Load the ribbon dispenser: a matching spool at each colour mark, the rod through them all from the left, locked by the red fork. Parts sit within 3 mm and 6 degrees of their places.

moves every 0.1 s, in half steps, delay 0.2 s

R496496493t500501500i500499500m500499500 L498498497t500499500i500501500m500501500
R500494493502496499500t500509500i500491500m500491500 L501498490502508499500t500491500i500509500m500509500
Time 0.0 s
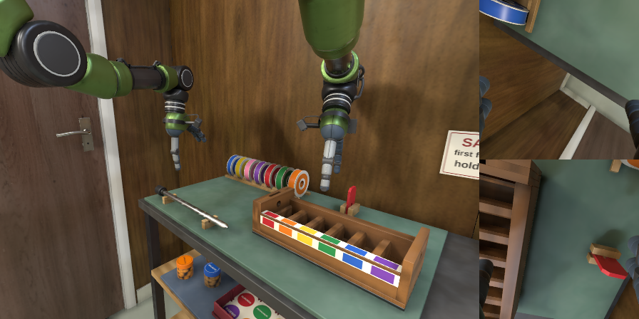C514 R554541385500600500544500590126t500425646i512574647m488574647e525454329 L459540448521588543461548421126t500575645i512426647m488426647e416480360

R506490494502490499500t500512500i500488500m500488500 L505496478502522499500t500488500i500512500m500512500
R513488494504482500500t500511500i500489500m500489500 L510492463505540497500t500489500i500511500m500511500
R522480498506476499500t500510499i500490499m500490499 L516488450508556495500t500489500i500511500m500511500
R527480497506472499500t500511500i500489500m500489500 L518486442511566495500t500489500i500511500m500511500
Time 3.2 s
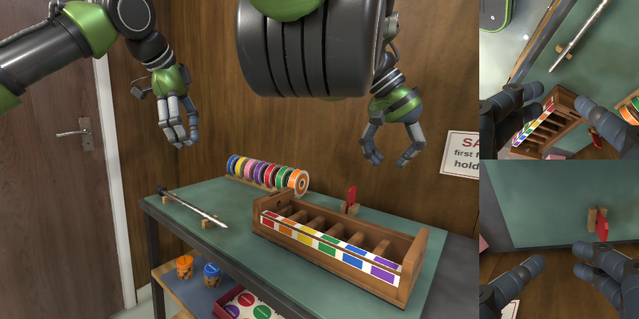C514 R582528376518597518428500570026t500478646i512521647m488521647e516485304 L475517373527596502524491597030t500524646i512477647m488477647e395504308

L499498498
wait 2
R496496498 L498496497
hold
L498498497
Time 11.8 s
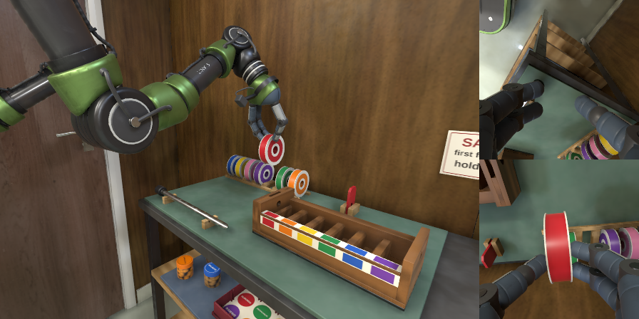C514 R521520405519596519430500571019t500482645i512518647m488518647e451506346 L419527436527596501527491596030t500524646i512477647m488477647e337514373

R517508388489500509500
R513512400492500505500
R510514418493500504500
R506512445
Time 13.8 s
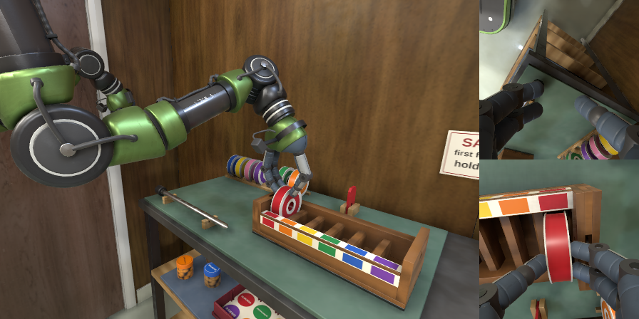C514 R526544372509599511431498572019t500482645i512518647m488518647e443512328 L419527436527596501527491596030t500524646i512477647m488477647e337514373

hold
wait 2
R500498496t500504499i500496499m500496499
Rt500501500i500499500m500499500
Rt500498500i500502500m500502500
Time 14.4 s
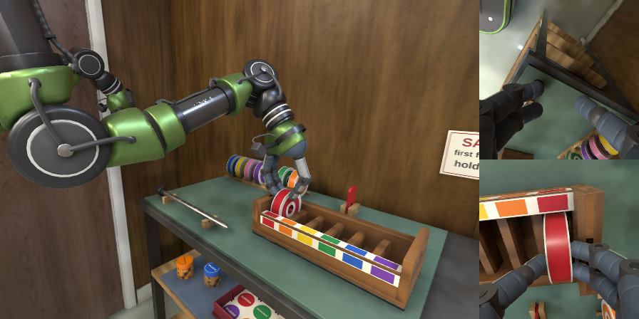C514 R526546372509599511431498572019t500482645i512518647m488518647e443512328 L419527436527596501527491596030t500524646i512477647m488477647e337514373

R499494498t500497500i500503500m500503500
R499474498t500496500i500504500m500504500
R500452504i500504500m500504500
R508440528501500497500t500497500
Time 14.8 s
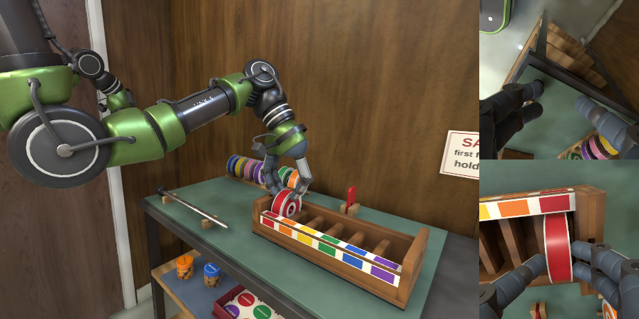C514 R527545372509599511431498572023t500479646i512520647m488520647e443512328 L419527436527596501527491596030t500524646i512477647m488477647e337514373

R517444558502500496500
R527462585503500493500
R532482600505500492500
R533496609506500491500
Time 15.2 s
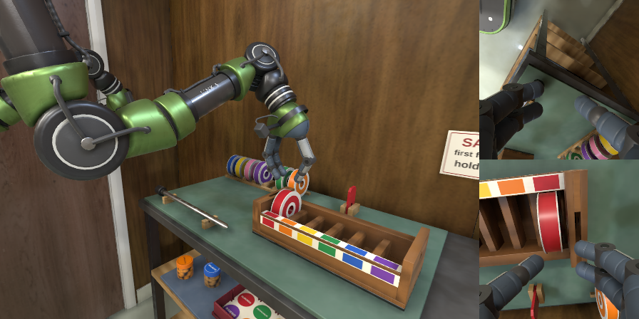C514 R529536378510599512431499572030t500476646i512523647m488523647e447511332 L419527436527596501527491596030t500524646i512477647m488477647e337514373

R532500612506500491500
R533502609508500490500m500499500
R532506607508498490500
R531516603
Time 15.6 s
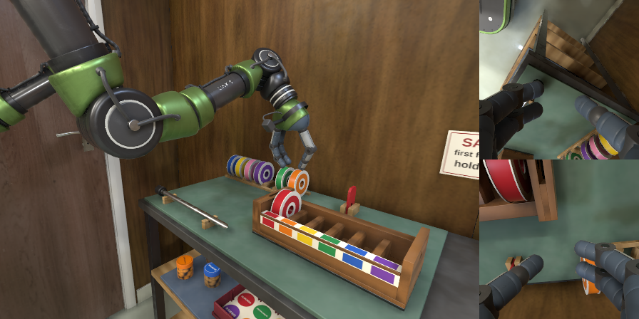C514 R535535398515598514431500572030t500476646i512523647m488524647e455507343 L419527436527596501527491596030t500524646i512477647m488477647e337514373

R529524595
R524528577
R516526556502500499500
R507516531
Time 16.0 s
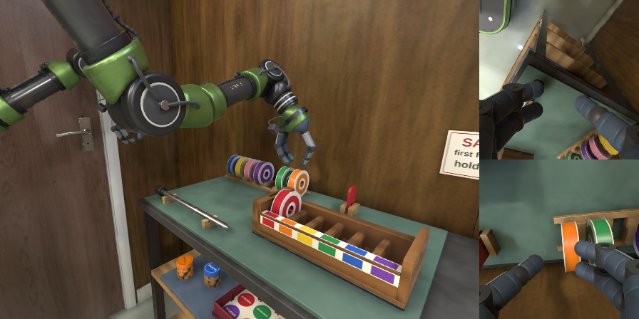C514 R541539416518597517430501572030t500476646i512523647m488523647e461500354 L419527436527596501527491596030t500524646i512477647m488477647e337514373

hold
hold
hold
hold
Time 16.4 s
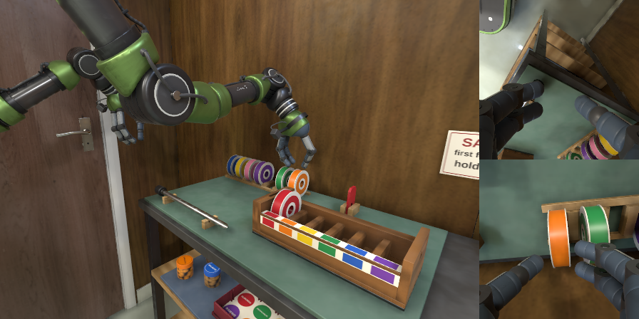C514 R543542422519597518430500572030t500476646i512523647m488523647e464496359 L419527436527596501527491596030t500524646i512477647m488477647e337514373

R501510502t500501500i500499500m500498500
R502522503i500498500m500499500
R503528505
R503528505t500501500
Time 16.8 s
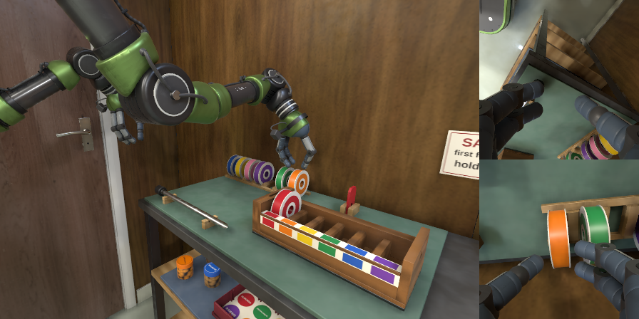C514 R543543422519597518430500572029t500476646i512523647m488522647e464496359 L419527436527596501527491596030t500524646i512477647m488477647e337514373

R502524503
R501518502
R500510500
hold
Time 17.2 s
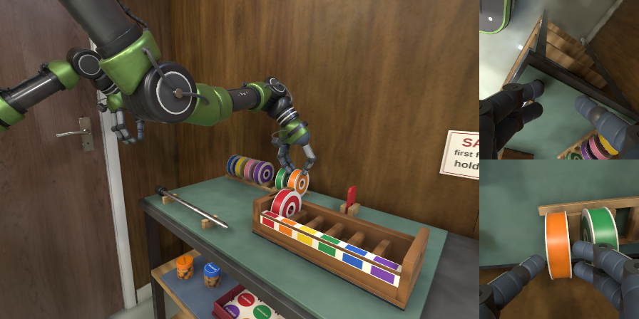C514 R544548423519597518430500571027t500477646i512521647m488522647e465495360 L419527436527596501527491596030t500524646i512477647m488477647e337514373

hold
hold
Rt500504500i500495500m500495500
Rt500505500i500494500m500494500
Rt500505500m500494500
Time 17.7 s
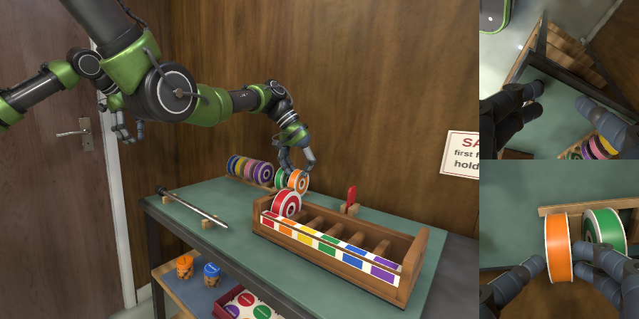C514 R545549423519597518430500572027t500477646i512521647m488522647e465495360 L419527436527596501527491596030t500524646i512477647m488477647e337514373

Rt500501500m500497500
R497498499t500504499i500497499m500497499
Rt500507497i500495498m500495498
R497494499t500510496i500493497m500493497
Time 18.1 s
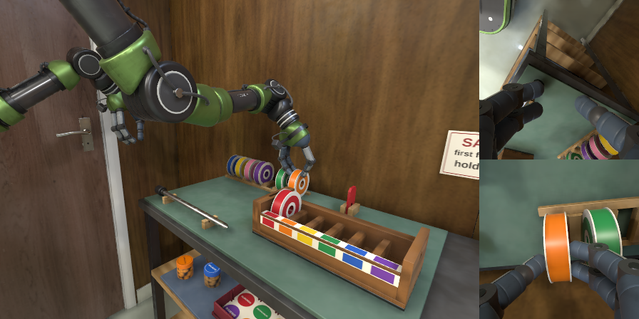C514 R545549423519597518430500572021t500480646i512518647m488518648e465495360 L419527436527596501527491596030t500524646i512477647m488477647e337514373

R499474498
R497448495t500509497i500492497m500492497
R494428475
R488418451
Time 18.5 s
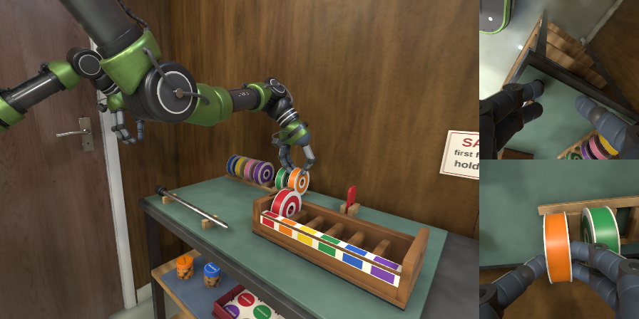C514 R545548423519597518430500571018t500482645i512517647m488517647e465495360 L419527436527596501527491596030t500524646i512477647m488477647e337514373

R484422425
R481428408498500501500
R479436398
R478442393498500504500
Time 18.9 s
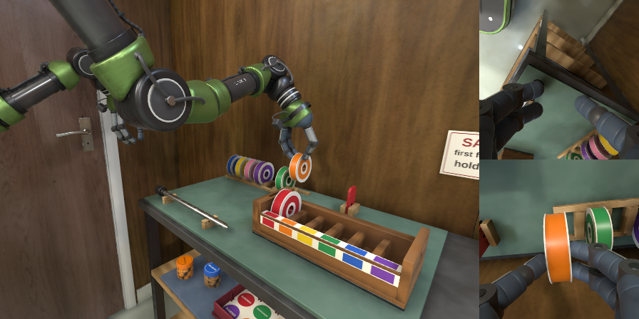C514 R543535416519597518430500572018t500482645i512517647m488517647e463498356 L419527436527596501527491596030t500524646i512477647m488477647e337514373

R476450390498500504500
R477456387496500505500
R476468386495500503500
R477478387495500503500
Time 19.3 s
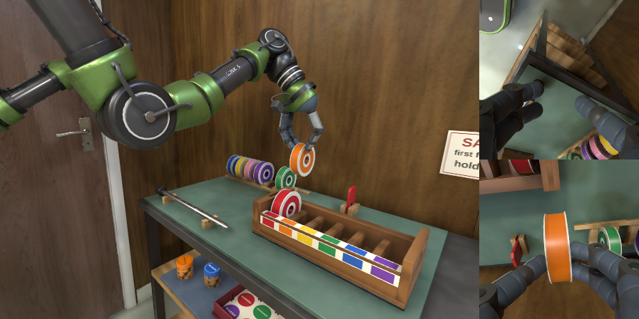C514 R539524395517597517430500571018t500482645i512517647m488517647e459504346 L419527436527596501527491596030t500524646i512477647m488477647e337514373

R476492390
R478502396
R481510413
R485510434
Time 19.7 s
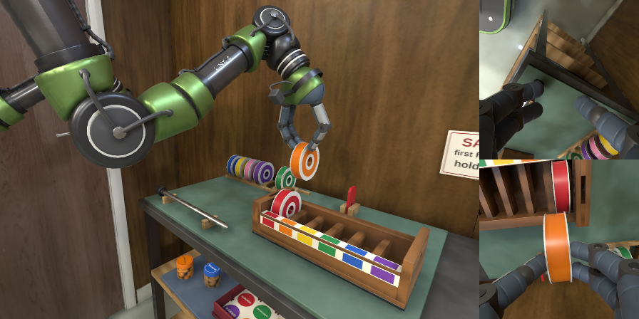C514 R535520375515598515430500571018t500482645i512517647m488517647e454508337 L419527436527596501527491596030t500524646i512477647m488477647e337514373

R490508461
hold
R497500495498500501500
hold
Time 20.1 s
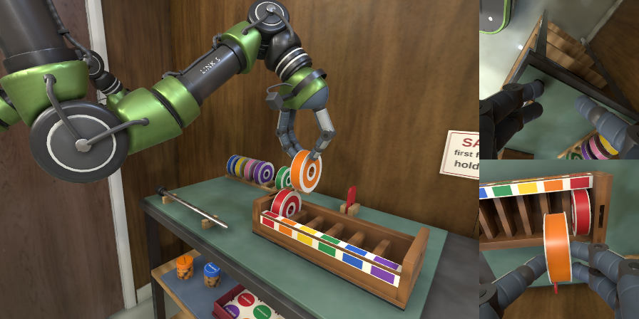C514 R533522365515598515430500571018t500482645i512517647m488517647e449511330 L419527436527596501527491596030t500524646i512477647m488477647e337514373

hold
R498520497
R498544497501502502500
R498566497
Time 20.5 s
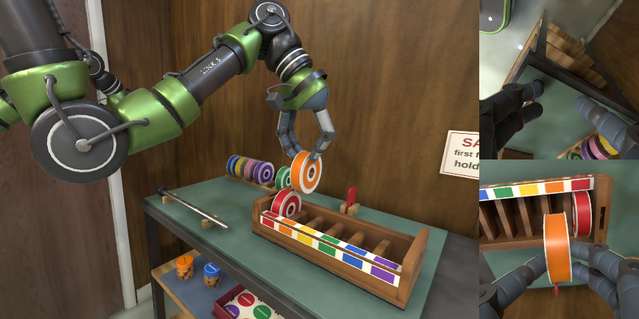C514 R533523364515598514430500571018t500482645i512517647m488517647e449511330 L419527436527596501527491596030t500524646i512477647m488477647e337514373

R498572497
R497568499
R497558499502500499500
R497548499
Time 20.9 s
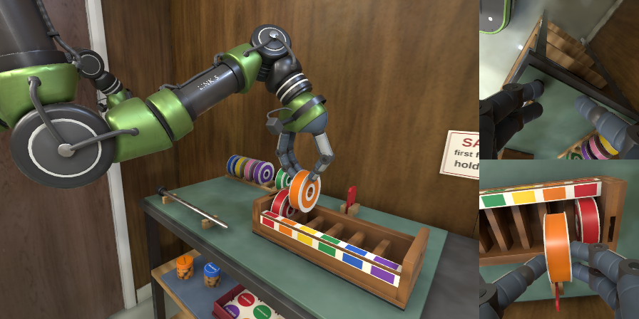C514 R533533364514598515431499572018t500482645i512517647m488517647e445512327 L419527436527596501527491596030t500524646i512477647m488477647e337514373

R496542498
R496532498
R497522499
R497512499
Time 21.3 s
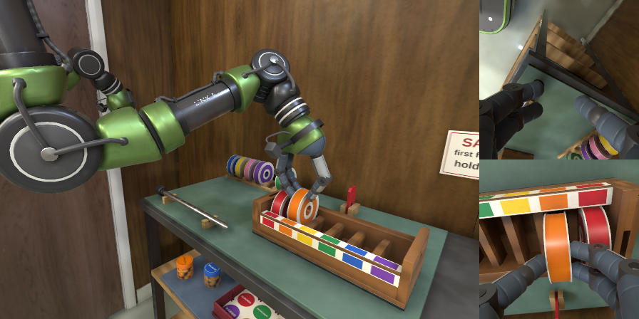C514 R533543364514598515430499572018t500482645i512517647m488517647e442513325 L419527436527596501527491596030t500524646i512477647m488477647e337514373

hold
hold
hold
R501498497t500506498i500494498m500494498
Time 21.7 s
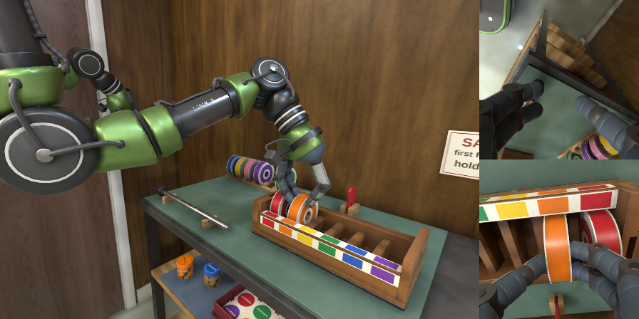C514 R533546364514598515430499572018t500482645i512517647m488517647e441513325 L419527436527596501527491596030t500524646i512477647m488477647e337514373

Rt500502499i500498499m500498499
R501498497t500499500i500501500m500501500
R499494498t500498500i500502500m500502500
R497472499t500497500i500503500m500503500
R496448505t500496500i500504500m500504500
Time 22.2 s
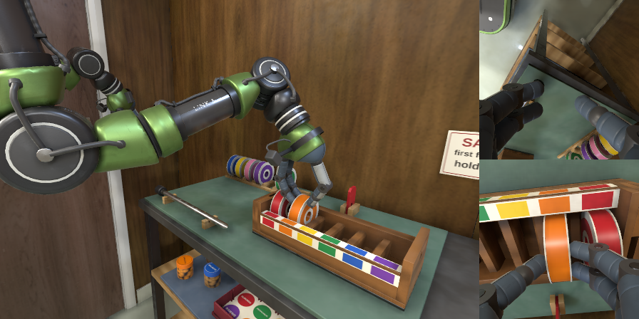C514 R533546364514598515430499572020t500481645i512518647m488518647e441513325 L419527436527596501527491596030t500524646i512477647m488477647e337514373

R488438533t500498500
R478444566t500498500i500503500m500503500
R468464596502500499500
R462484613
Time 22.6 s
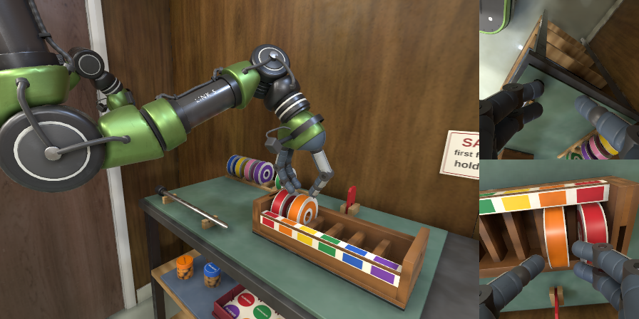C514 R533539365514598515431499572027t500477645i512521647m488522647e443512326 L419527436527596501527491596030t500524646i512477647m488477647e337514373

R459496620
R459498620501500497500
R459500620
R459500620
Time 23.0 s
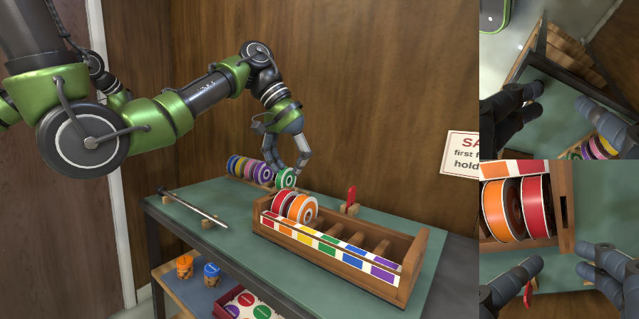C514 R528535381515598516431499572030t500476645i512523647m488523647e447511334 L419527436527596501527491596030t500524646i512477647m488477647e337514373

R459498620503498498500
R459498620
R459498620
R460498621502500499500
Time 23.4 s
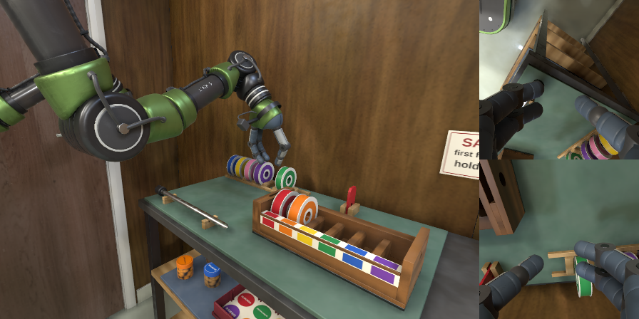C514 R520535406516597516431500572030t500476645i512523647m488523647e449508345 L419527436527596501527491596030t500524646i512477647m488477647e337514373

R462500620
R461500619503500498500
R460500617
R460502617503500498500
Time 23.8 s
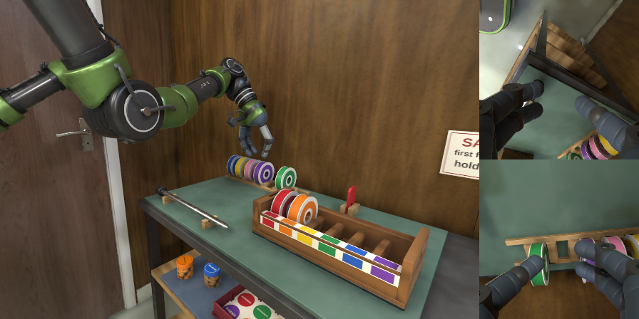C514 R514535428517597516430500572030t500476645i512523647m488523647e451502358 L419527436527596501527491596030t500524646i512477647m488477647e337514373

R462512613
R466522604
R472528584
R477528561
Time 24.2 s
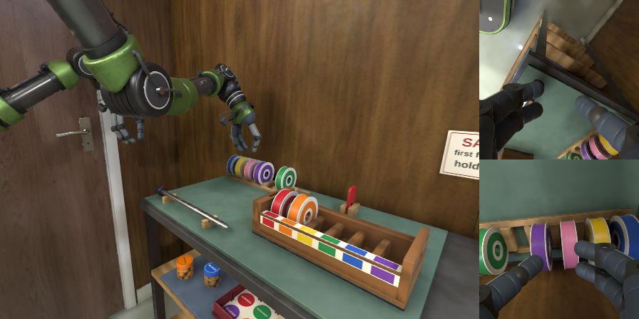C514 R507537449518597517430500572030t500476645i512523647m488523647e451492373 L419527436527596501527491596030t500524646i512477647m488477647e337514373

R486518535
hold
R498500501
hold
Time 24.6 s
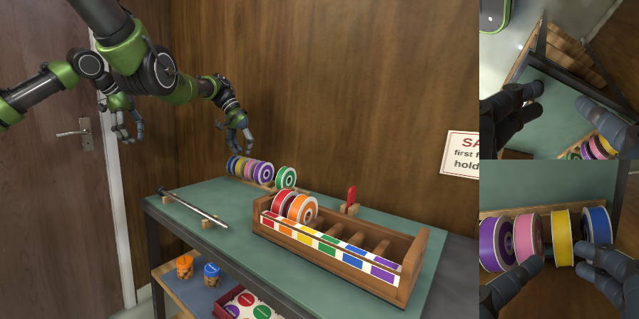C514 R503542462518597517430500572030t500476645i512523647m488523647e451483383 L419527436527596501527491596030t500524646i512477647m488477647e337514373

hold
R500510500i500499500m500499500
R503522501499498498500t500504499i500497499m500496499
R504530502t500499500i500499500m500499500
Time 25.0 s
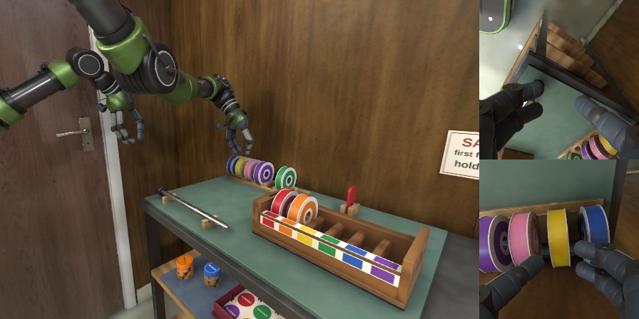C514 R503542463518597518430500572030t500476645i512523647m488523647e451482384 L419527436527596501527491596030t500524646i512477647m488477647e337514373

R504530502t500503499i500497499m500497499
R504524502t500500501i500500501m500501500
R503518501
Ri500501500m500501500
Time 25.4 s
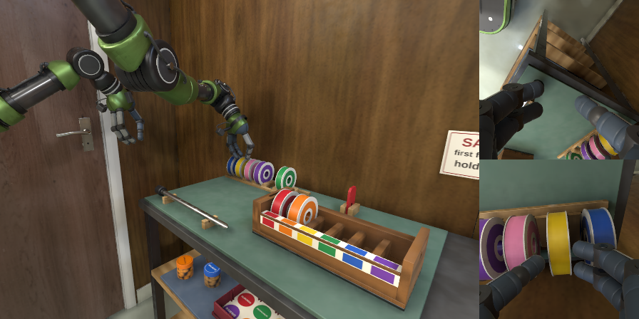C514 R503546463519597517430501571027t500477645i512522646m488521647e452481385 L419527436527596501527491596030t500524646i512477647m488477647e337514373

hold
hold
hold
Rt500506500i500496500m500496500
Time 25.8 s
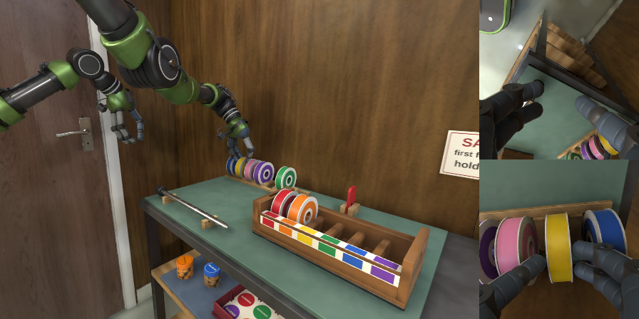C514 R504549464519597518430501571027t500478646i512522646m488522646e453479386 L419527436527596501527491596030t500524646i512477647m488477647e337514373

hold
Ri500496500m500496500
Rt500501499i500501500m500500501
Rt500504498i500498499m500498499
Rt500508497i500495498m500495498
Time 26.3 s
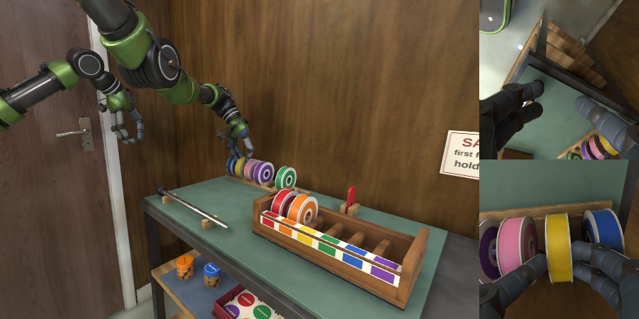C514 R504549464519597518430501571021t500482646i512519647m488519647e452479386 L419527436527596501527491596030t500524646i512477647m488477647e337514373

Rt500509497i500493498m500493498
R499498498
R499484498i500493498m500493498
R498458497
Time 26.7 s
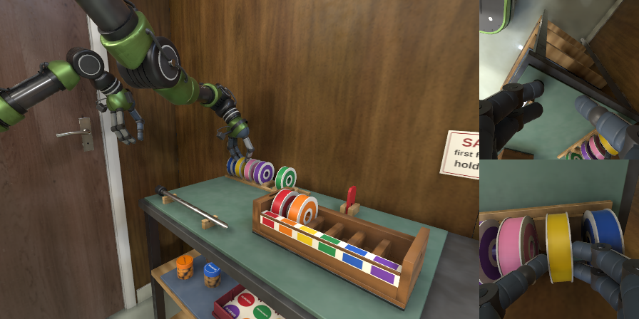C514 R504549464519597518430501571019t500483645i512519646m488519646e453479386 L419527436527596501527491596030t500524646i512477647m488477647e337514373

R491430489502500499500
R479412473504500495500
R469404454509500492500
R459404434511500488500
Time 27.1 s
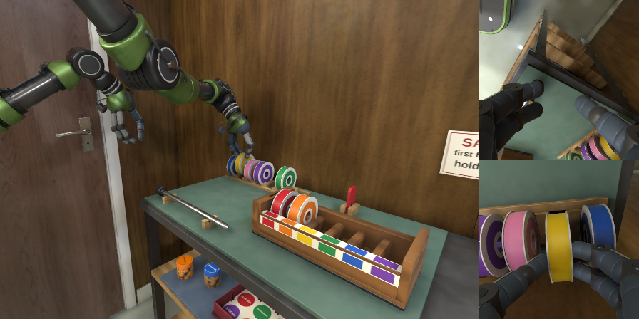C514 R504544464519597518430501571019t500483645i512519646m488519647e452481385 L419527436527596501527491596030t500524646i512477647m488477647e337514373

R466414415510500489500
R484430399507500493500
R513452388
R536472383500500500500
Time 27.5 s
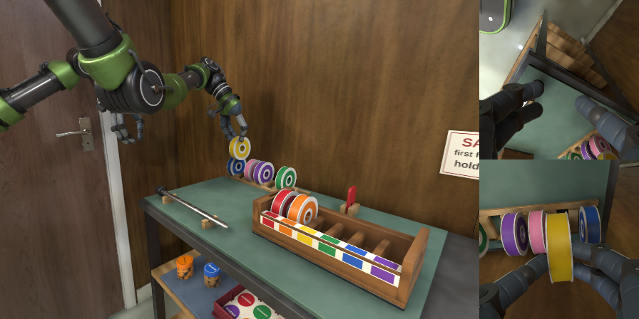C514 R499529456524594523430500571019t500483645i512519646m488519647e446494373 L419527436527596501527491596030t500524646i512477647m488477647e337514373

R549488382497500502500
R555494383495500503500
R556494382495500503500
R556494382495500503500
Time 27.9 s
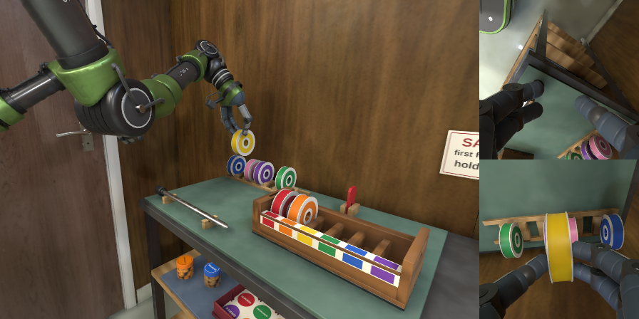C514 R501521436525593525430500571019t500483645i512519646m488519647e445502359 L419527436527596501527491596030t500524646i512477647m488477647e337514373

R556494382495500503500
R555494383495502503500
R555494383495502503500
R555496383495500503500
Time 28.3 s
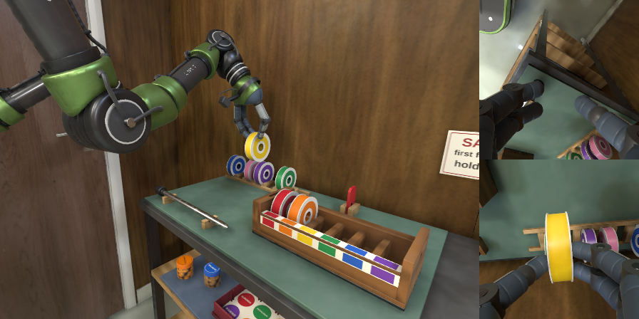C514 R513520413523595523429500571019t500483645i512519646m488519647e447507348 L419527436527596501527491596030t500524646i512477647m488477647e337514373

R556494385495500503500
R556494385495500503500
R554496386495500503500
R554500386495500503500
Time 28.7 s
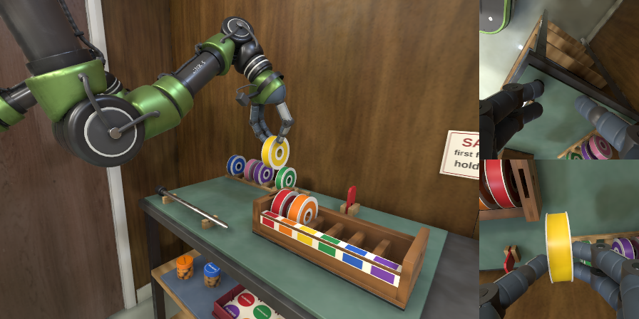C514 R523519392520596520430500571019t500483645i512519646m488519647e448509339 L419527436527596501527491596030t500524646i512477647m488477647e337514373

R552504390495500503500
R549510394493502504500
R542514405
R534514422495500503500
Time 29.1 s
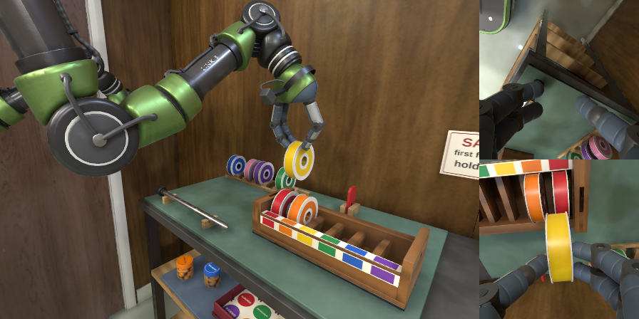C514 R532519374518597518429500571019t500483645i512519646m488519647e450510332 L419527436527596501527491596030t500524646i512477647m488477647e337514373

R522510448497500502500
R511504472
hold
hold
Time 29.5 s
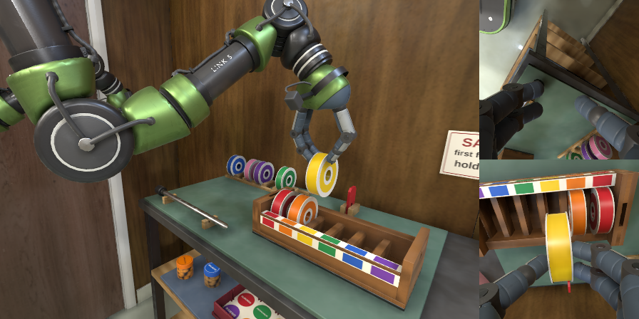C514 R539522358515598515430500571019t500483645i512519646m488519647e452510329 L419527436527596501527491596030t500524646i512477647m488477647e337514373

hold
hold
R497498499
hold
R497498502
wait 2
